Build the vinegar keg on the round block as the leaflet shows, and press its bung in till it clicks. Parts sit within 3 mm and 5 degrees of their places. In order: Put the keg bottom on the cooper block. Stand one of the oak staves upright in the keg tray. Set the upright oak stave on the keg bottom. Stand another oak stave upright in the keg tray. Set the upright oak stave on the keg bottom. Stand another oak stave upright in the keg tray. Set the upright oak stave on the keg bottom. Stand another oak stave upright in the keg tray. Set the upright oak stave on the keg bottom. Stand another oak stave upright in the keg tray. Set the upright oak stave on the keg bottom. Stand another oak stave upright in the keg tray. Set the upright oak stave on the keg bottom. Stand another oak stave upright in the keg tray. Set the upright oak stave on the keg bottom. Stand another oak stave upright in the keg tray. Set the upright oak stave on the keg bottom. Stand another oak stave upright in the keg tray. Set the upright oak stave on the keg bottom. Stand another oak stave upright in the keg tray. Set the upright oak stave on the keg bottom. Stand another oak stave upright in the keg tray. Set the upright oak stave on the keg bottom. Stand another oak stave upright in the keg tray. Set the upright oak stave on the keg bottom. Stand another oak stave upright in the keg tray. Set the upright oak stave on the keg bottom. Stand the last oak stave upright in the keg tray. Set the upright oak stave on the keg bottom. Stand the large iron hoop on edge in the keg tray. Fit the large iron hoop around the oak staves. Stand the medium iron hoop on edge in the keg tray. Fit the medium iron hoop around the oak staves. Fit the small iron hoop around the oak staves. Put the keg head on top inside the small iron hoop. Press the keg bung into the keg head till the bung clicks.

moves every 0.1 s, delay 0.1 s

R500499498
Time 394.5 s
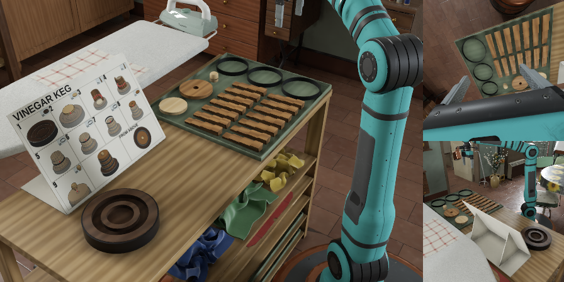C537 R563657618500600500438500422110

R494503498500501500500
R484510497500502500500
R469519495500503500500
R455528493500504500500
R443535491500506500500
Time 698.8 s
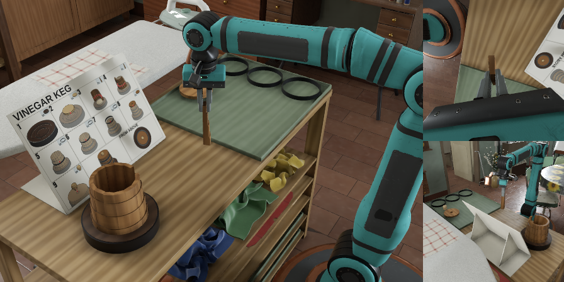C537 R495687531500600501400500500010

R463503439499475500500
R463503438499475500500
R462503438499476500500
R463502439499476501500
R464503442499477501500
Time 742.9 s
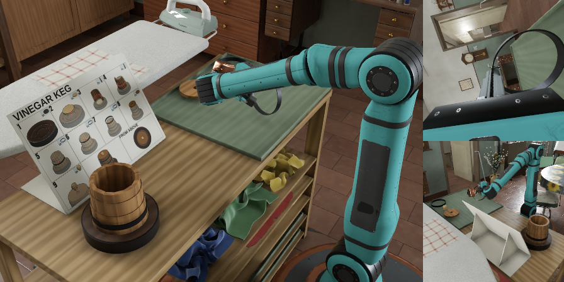C537 R548693591580511559490599495003

R495518483505500492500
R499516493
hold
R501502498500500500500
R501500499
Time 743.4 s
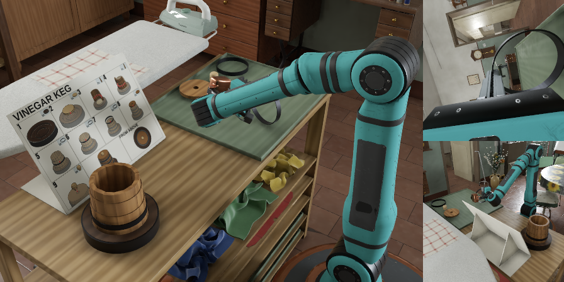C537 R546698585581500559500600500003

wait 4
R501499500
hold
hold
R501500500
R501502500
R501504500
R501505500
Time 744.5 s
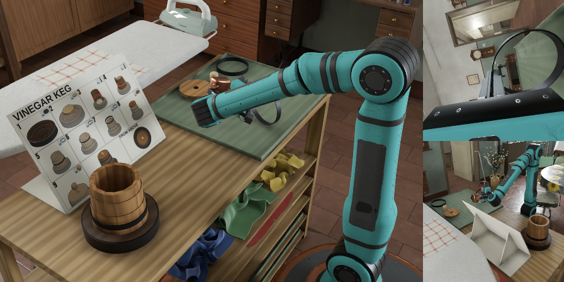C537 R546699585580500559500600500003

R501505500
hold
R501499499
hold
hold
hold
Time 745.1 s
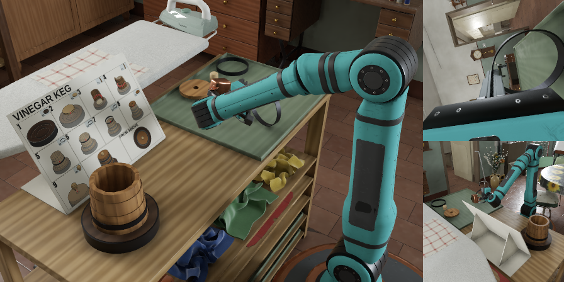C537 R546700585580500559500600500003

hold
hold
R501499500500500500514
R501499500500500500510
hold
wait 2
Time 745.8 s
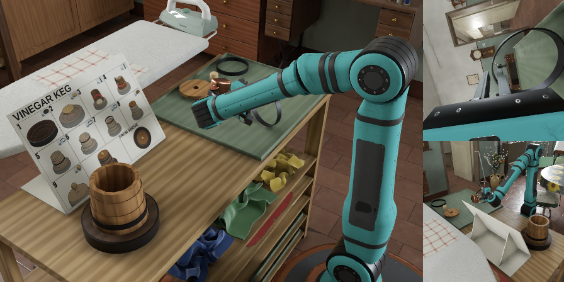C537 R546700585580500559500600500017

hold
hold
hold
hold
R492499492499500501500
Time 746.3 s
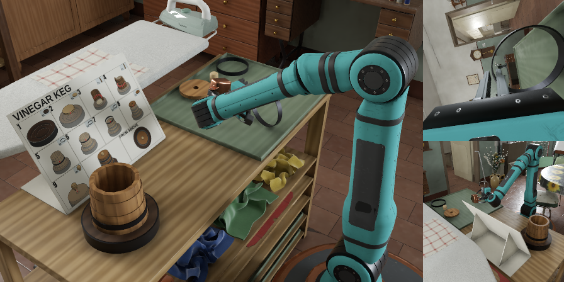C537 R546700585580500559500600500013

R484497487497500504519
R483494486490500513500
R489490491483500522500
R497487496478500530500
R500487499476500534500
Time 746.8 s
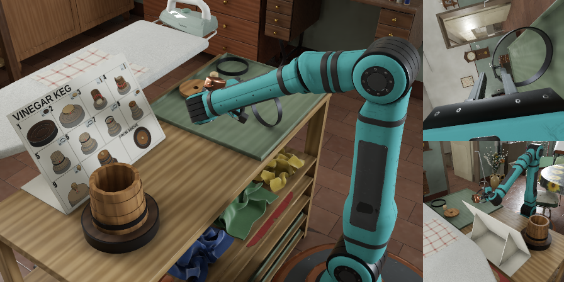C537 R541699582580514559489599492032

R502488500475500535500
R502490501474500535500
R504493502474499535500
R505496504474499536500
R506500504474500536500
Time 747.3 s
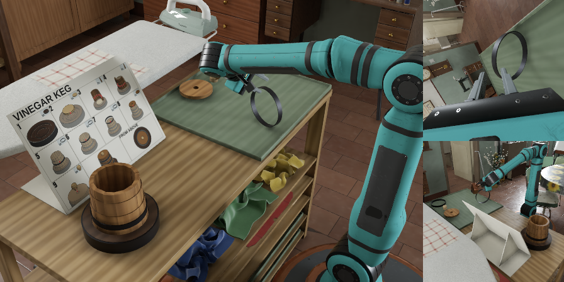C537 R542695582561566544447575460032

R506501505474500536500
R506502504475500535500
R506501504477500533500
R505501503481500526500
R504501503486500519500
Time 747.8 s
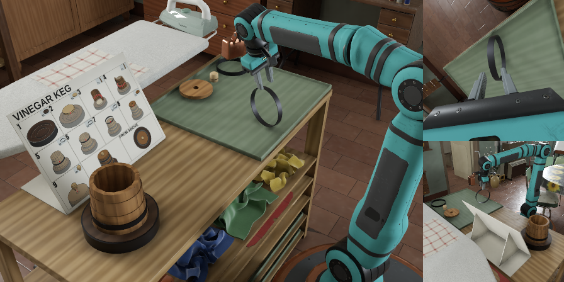C537 R544696584519597514422523442032

R502501502491500512500
R502500500495500507500
hold
hold
hold
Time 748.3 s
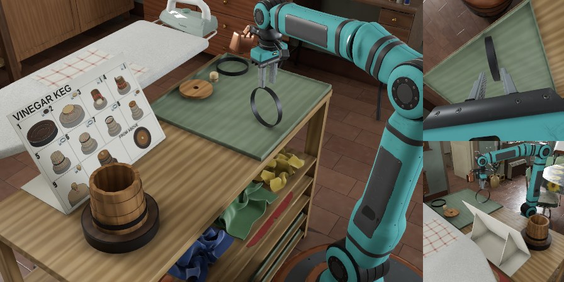C537 R545697585500600500420501440032

hold
hold
R501504497500500500495
R502508496
R502509495
R502506496
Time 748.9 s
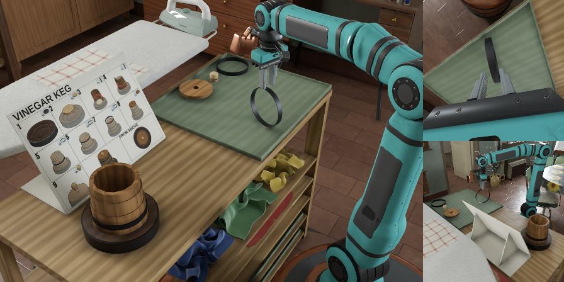C537 R546698584500600500420500440027

R501503498
hold
hold
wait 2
R500502499
R500504499
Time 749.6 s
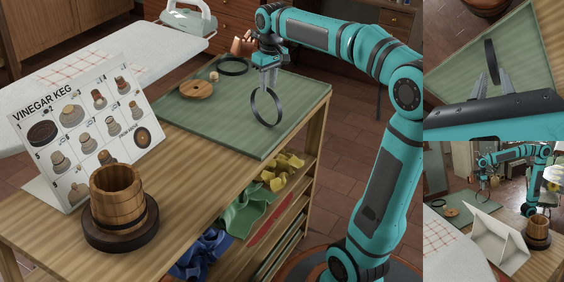C537 R546700584500600500420500440027

hold
hold
hold
R501499499500500501473
hold
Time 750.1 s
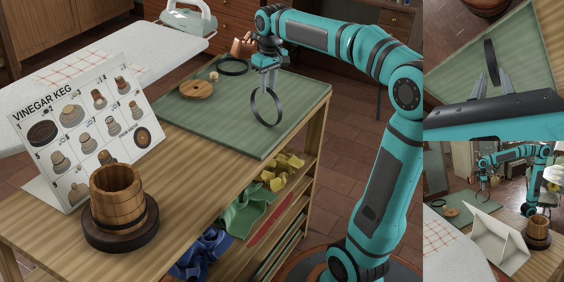C537 R546701584500600500420500440027

hold
hold
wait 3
R500487499
R499474497
R492461489498500503500
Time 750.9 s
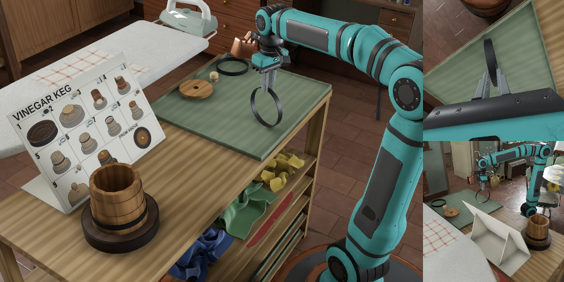C537 R546701584500600500420500440015

R483458479495500506500
R470465465491499511500
R460474454487499515500
R453482446485499518500
R451485443484499519500
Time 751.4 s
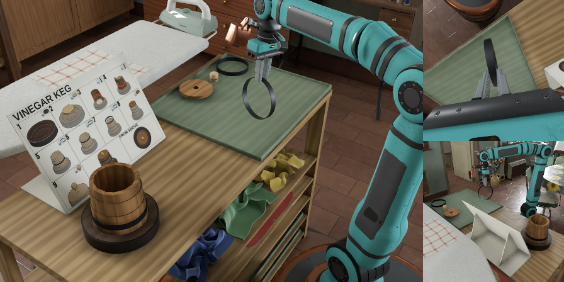C537 R538687575490599492421487440015

R450488443483499520500
R451489443483499520500
R451491443483499520500
R452491443484499520500
R452492443484499520500
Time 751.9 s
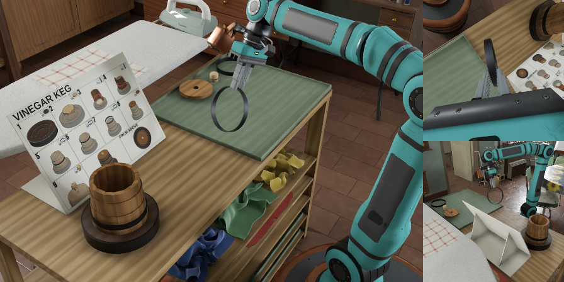C537 R517682552465589471429455445015

R452492444483499520500
R451494443483499520500
R451494443483500520500
R451496443483500520500
R451496443483500520500
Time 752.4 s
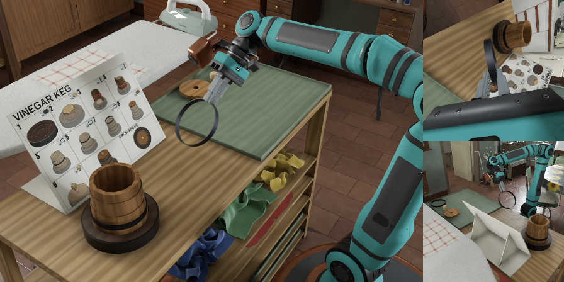C537 R497680530444568453447427457015

R451498444484499520500
R452500444484499519500
R453503444484499519500
R453505445483500519500
R453508445483500520500
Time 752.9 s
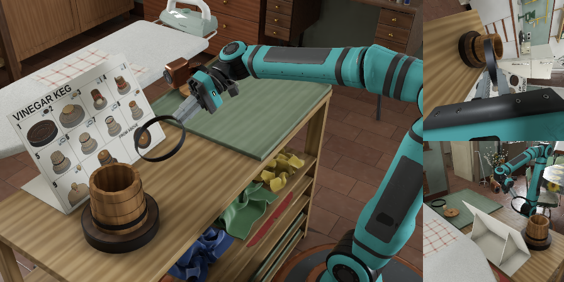C537 R477680507431539440469408475015

R455510447484500519500
R459513451485499518500
R464516457487499515500
R475519470491500511500
R486521483
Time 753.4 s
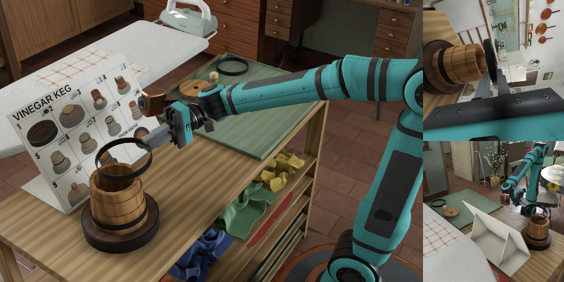C537 R458684487425507434495400495015

R495517493
R499512497499500501500
hold
hold
hold
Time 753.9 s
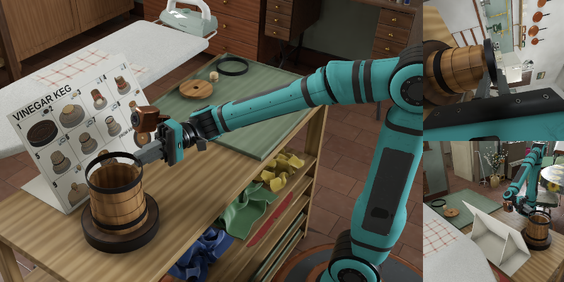C537 R454690483425501434500400499015

hold
hold
R501499500
R501499500499500501500
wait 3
R501504501
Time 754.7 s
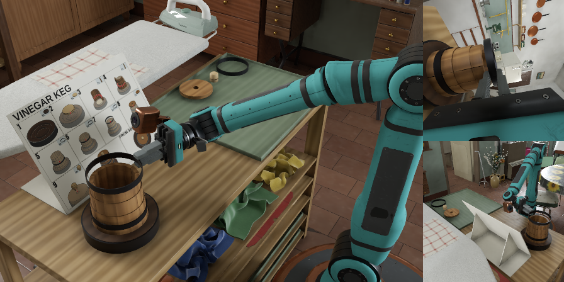C537 R454691483425500434500400500015

R502509502499500501500
R502513502
R501512501
R501508500
hold
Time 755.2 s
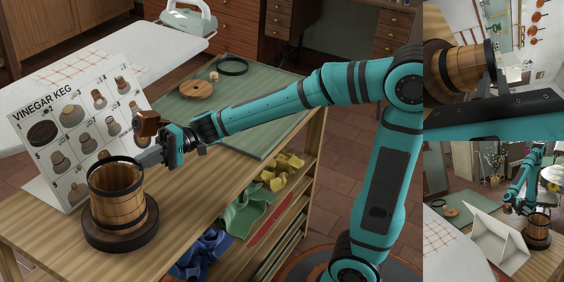C537 R455694483425499434501400501015

hold
R501499500
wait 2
R501500500
R501502500
R501504500
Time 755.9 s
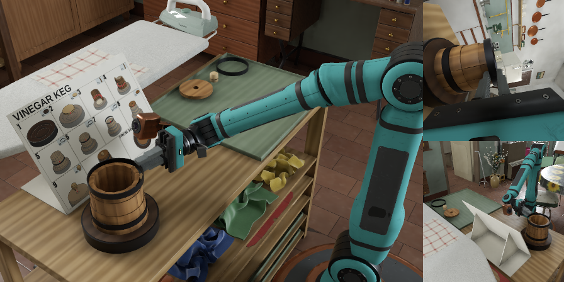C537 R454696483425499434501400501015

R501505499
R500504499
R500504498
R500503499
R501503499
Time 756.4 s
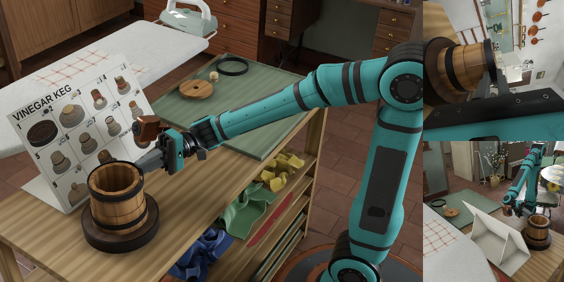C537 R454698483425499434501400501015

R501503500
R501503500
R501504500
R501505500
R501506500
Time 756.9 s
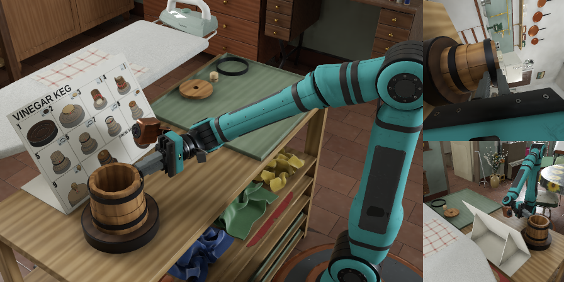C537 R454700483425499434501400501015

R501507500
R501506500
R501506499
R501506499
R501506499
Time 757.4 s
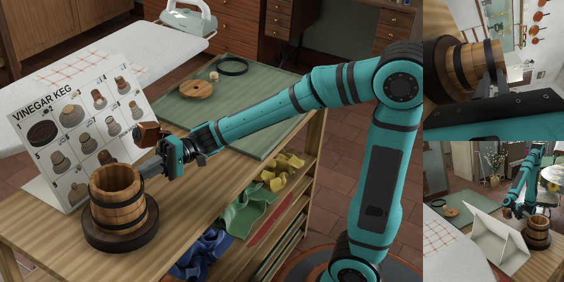C537 R454703483425499434501400501015

R501506500
R501506500
R501506500
hold
hold
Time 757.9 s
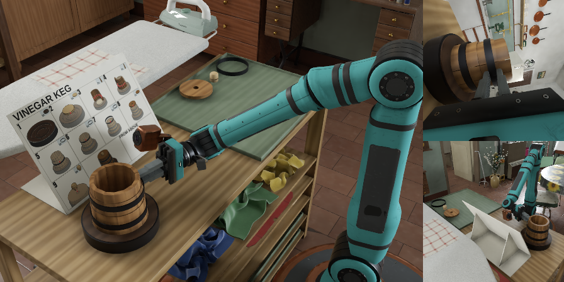C537 R454706483425499434501400501015

hold
hold
R501499500500500500514
R501499500500500500505
hold
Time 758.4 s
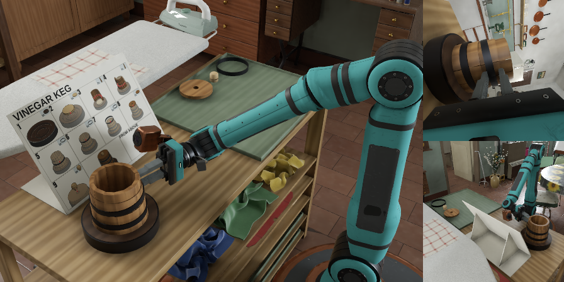C537 R454706483425498434501400501027

hold
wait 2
R503499501
R505499503
R509498507
R513497510
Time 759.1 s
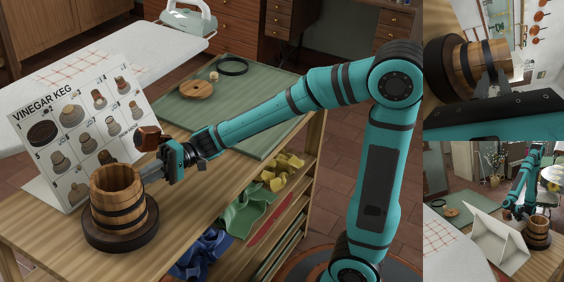C537 R455707483425499434501400501020

R514496512
R513495511
R509495507
R507496504
hold
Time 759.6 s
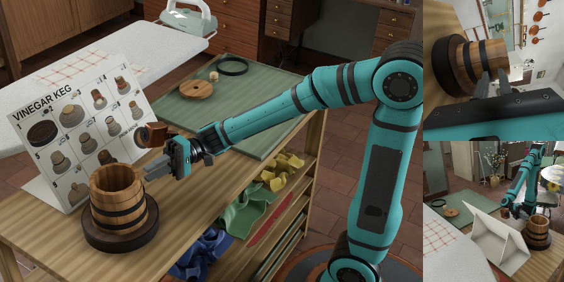C537 R459706487425499434501400501020

R502499501
hold
hold
hold
R503486502
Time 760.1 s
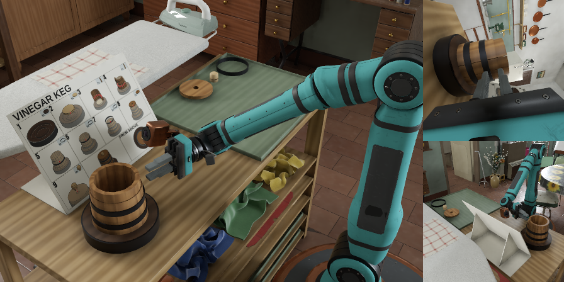C537 R460706488425499434501400501020

R506472505
R510455511501500500500
R514449519502500498500
R517459538505500495500
R519477556509500490504
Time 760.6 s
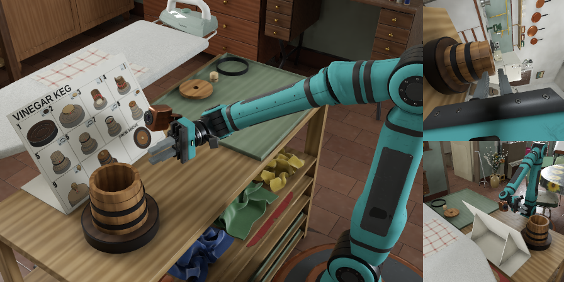C537 R463692492425501434500400500020

R520497571512500487500
R520509578513500485500
R520516581514500485500
R520519583514500484500
R521520583515500484500
